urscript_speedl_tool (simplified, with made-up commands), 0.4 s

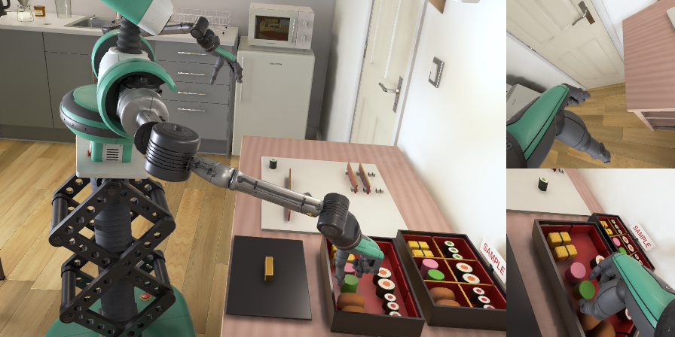R 257 638 830, -1 100 1, 83 0 56, 24, tips 14 20 124, 15 74 125, 7 43 73, -10 41 62, -21 40 58. L -70 478 1762, 0 100 0, -88 0 -48, 96, tips 15 12 123, 21 -106 124, 4 -106 125, -13 -107 122, -28 -104 102. Base. Camera 689, 3 43 90, 100 -7 0

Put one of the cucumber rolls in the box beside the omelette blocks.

right: speedl(in_tool([0.142, 0.063, -0.071, 0.00, 0.00, -0.16]), a=5)
right: rq_move(190)
right: set_thumb([0.000, 0.000, 0.000])
right: set_index([0.000, 0.000, 0.000])
right: set_middle([0.000, -0.001, 0.003])
right: set_ring([0.000, 0.000, 0.006])
right: set_little([-0.001, -0.001, 0.002])
left: speedl(in_tool([0.000, 0.000, 0.000, 0.00, 0.00, 0.00]), a=5)
left: rq_move(0)
left: set_thumb([0.000, 0.000, 0.000])
left: set_index([0.000, 0.000, 0.000])
left: set_middle([0.000, 0.000, 0.000])
left: set_ring([0.000, 0.000, 0.000])
left: set_little([0.000, 0.000, 0.000])
set_base([0.000, 0.000, 0.000])
